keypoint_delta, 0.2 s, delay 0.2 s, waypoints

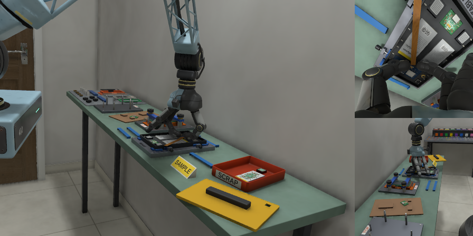R 44 330 1081, 0 100 0, -90 0 44, 14, tips 0 -20 158, 30 125 157, 0 17 160, -30 124 157. Camera 360, 2 23 97, 100 -8 0

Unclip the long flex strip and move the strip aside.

R500501500494500503507500497t500502499i500500500m500495501r500499500
